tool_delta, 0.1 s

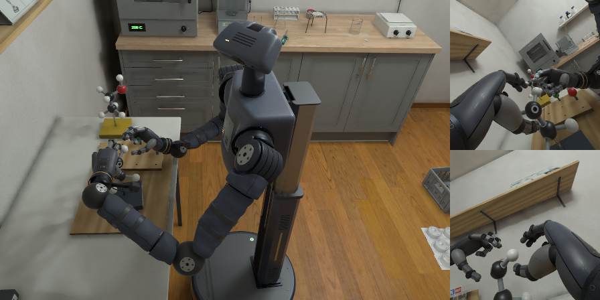R -311 826 969, -62 -10 -78, -41 -80 44, 43, tips 15 17 125, 24 76 125, 6 76 125, -10 41 65, -22 39 57. L -332 806 862, -5 71 71, 7 71 -70, 72, tips 15 -3 124, 23 -90 125, 7 -90 125, -10 -40 66, -22 -39 59. Base. Camera 1038, 2 65 76, 100 -4 0

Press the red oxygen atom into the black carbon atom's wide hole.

R482514494517488494500t500500500i500500500m500500500r500499501l500500501 L534483522499494494500t500500500i500500501m500499501r500500500l500500500 B500500500
